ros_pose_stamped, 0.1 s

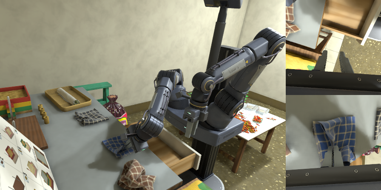R 568 49 812, 6 -61 -79, -4 -79 61, 2. L 388 241 931, 9 0 -100, -98 -18 -9, 30. Base. Camera 997 675 1390, -57 -72 -39, -80 59 7
right_pose: {position: {x: 0.5685, y: 0.0490, z: 0.8123}, orientation: {x: 0.945, y: -0.008, z: 0.034, w: 0.324}}
right_gripper: {position: 0.0022}
left_pose: {position: {x: 0.3876, y: 0.2413, z: 0.9315}, orientation: {x: -0.768, y: 0.639, z: -0.035, w: 0.028}}
left_gripper: {position: 0.0297}
base: {forward: 0.0000, left: 0.0000, turn_left: 0.000}

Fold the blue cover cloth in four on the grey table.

right_pose: {position: {x: 0.5684, y: 0.0490, z: 0.8124}, orientation: {x: 0.945, y: -0.008, z: 0.034, w: 0.325}}
right_gripper: {position: 0.0162}
left_pose: {position: {x: 0.3877, y: 0.2413, z: 0.9315}, orientation: {x: -0.768, y: 0.639, z: -0.035, w: 0.029}}
base: {forward: -0.0001, left: 0.0000, turn_left: 0.000}
